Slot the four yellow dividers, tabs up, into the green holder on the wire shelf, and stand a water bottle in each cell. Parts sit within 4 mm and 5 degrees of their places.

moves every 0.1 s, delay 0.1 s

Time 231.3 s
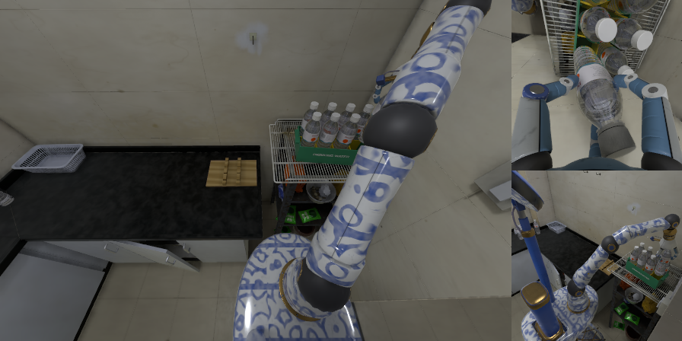C551 R608580382510597524538474589056t500462647i532518646m470517646e555549307 E500552

hold
R498501502501501500500
R496505504
R496509505502501499500
R497511504
R498512501
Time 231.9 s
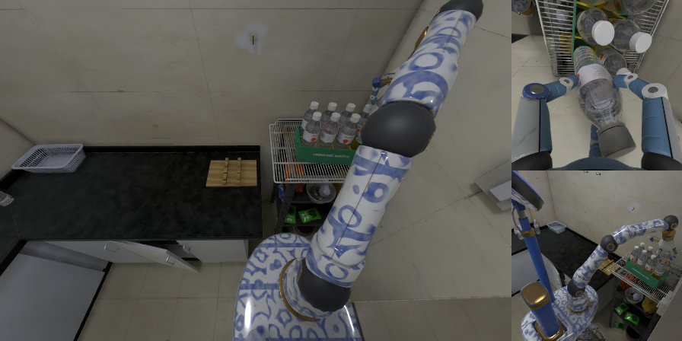C551 R607584384511596526539472588056t500462647i532518646m470517646e553547306 E500552

R499513500
R500514499e493498499
R499513499
R499511499
R500509499
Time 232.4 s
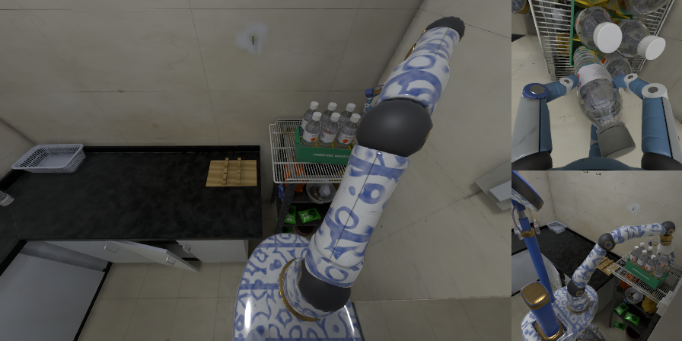C551 R607592385511596526539472588056t500462647i532518646m470517646e550546305 E500552

R500504499
R500500499
Ri486492496
hold
R500499499
R499504499
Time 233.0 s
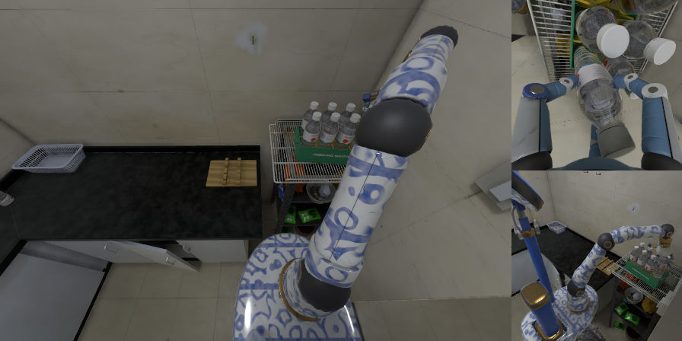C551 R607594385511596526538472588056t500462647i532517646m470517646e550546305 E500552

R500511499
R500521499
R500528499
R500527499
R500521499
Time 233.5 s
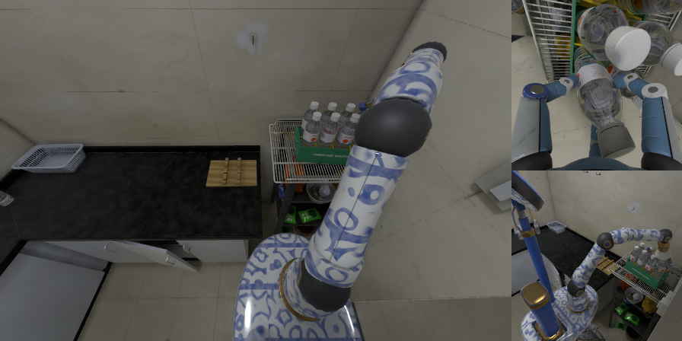C551 R607605385511596526539472588056t500462647i532517646m470517646e549545305 E500552

R499515499
R499511499
R499505499
Ri486494496
hold
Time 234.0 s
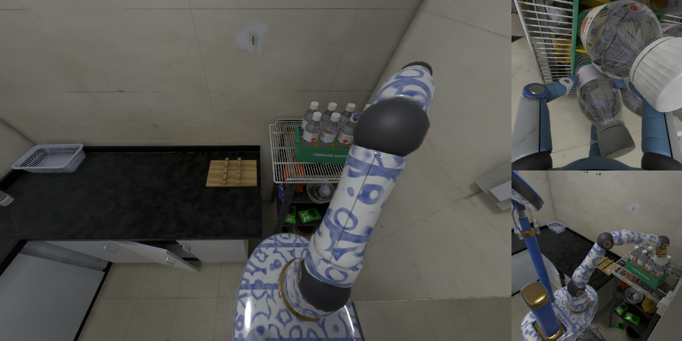C551 R607612385511596526538472588056t500463647i532517646m470517646e549546305 E500552

hold
R500500500t500506498i493497498m507497498
R500501500t500499500i500499500m501500500
R500501500i501500500m499500500
R500501499t500498500i501500500m499500500
R500498499t500498500i501500500m498501500
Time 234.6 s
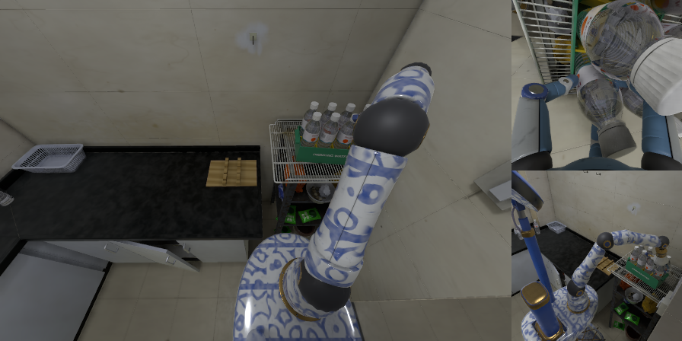C551 R607612385511596526538471588059t500461647i534518647m469518646e549546306 E500552

R500491499t500497500i502501500m498501500
R500480500t500493500i506504500m492505500
R500470500t500495500i506505500m493504500
R500460500i504503500
R499455499i501501500
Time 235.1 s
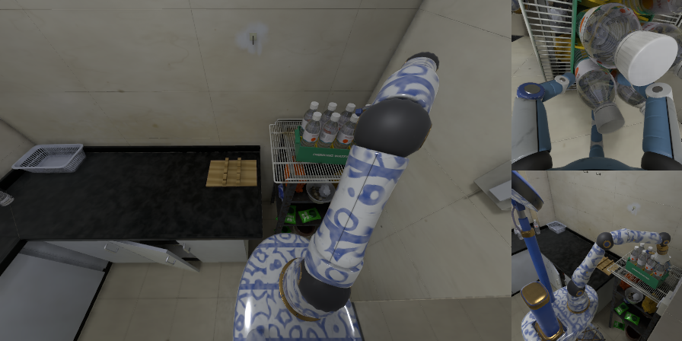C551 R607604385511596526538471588072t500455647i539522647m463521647e549545305 E500552

R494459495
R487466489
R479473477
R475479466
R476486459
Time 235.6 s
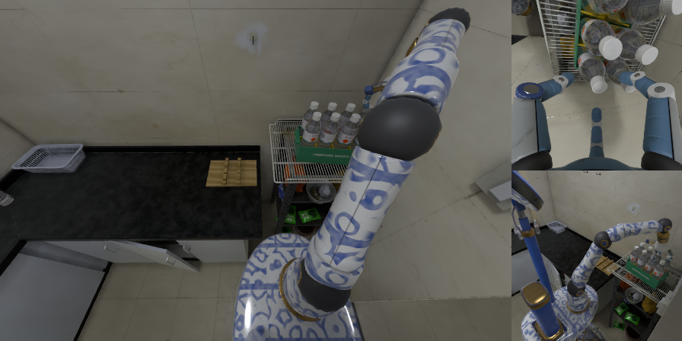C551 R600584378512596526538471588075t500455647i540523647m461522646e544539294 E500552

R480492460
R486496471
R491496483
R496498493
R498499497
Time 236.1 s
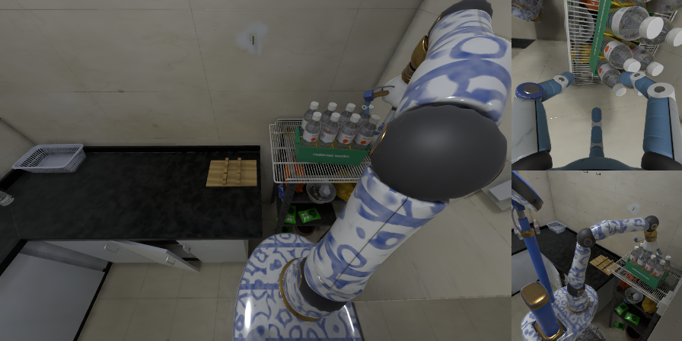C551 R592580363512596527538471588075t500455647i540523647m461522646e540534280 E500552

hold
hold
hold
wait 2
R500500501
hold
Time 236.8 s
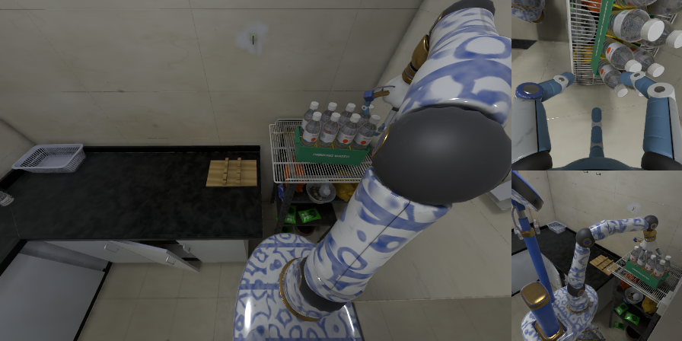C551 R592580362512596526539471588075t500455647i540523647m461522646e540533280 E500552

hold
hold
R501500500
hold
R500500500
hold
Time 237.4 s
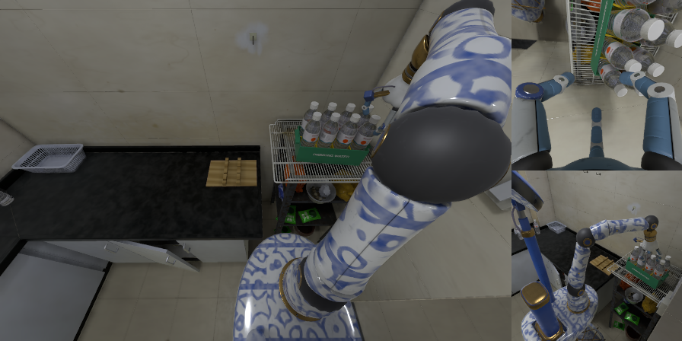C551 R592580362511596526539472588075t500455647i540523647m461522646e540534280 E500552

hold
hold
hold
hold
hold
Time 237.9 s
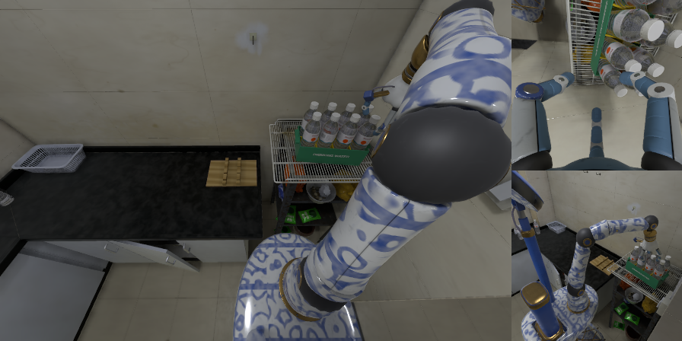C551 R592580362511596526539471588075t500455647i540523647m461522646e540534280 E500552

hold
hold
hold
hold
hold
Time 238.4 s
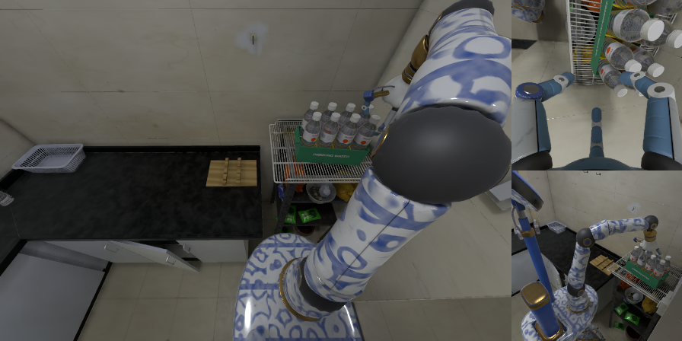C551 R592580362511596526539471588075t500455647i540523647m461522646e540534280 E500552

done
